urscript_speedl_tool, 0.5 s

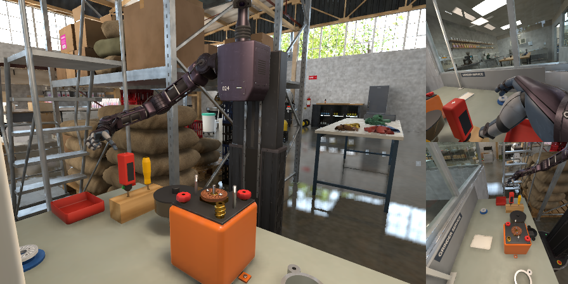R -403 176 838, 61 56 -57, -55 -22 -81, 70, tips 12 -2 105, 20 80 105, 6 80 105, -8 34 56, -18 33 50. Base. Camera 409, 0 18 98, 100 0 0

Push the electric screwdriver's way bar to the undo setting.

speedl(in_tool([-0.049, -0.025, 0.113, 0.00, 0.00, 0.00]), a=5)
rq_move(32)
set_thumb([0.000, 0.000, 0.000])
set_index([0.000, 0.000, 0.000])
set_middle([0.000, 0.000, 0.000])
set_ring([0.000, 0.000, 0.000])
set_little([0.000, 0.000, 0.000])
set_base([0.000, 0.000, 0.000])
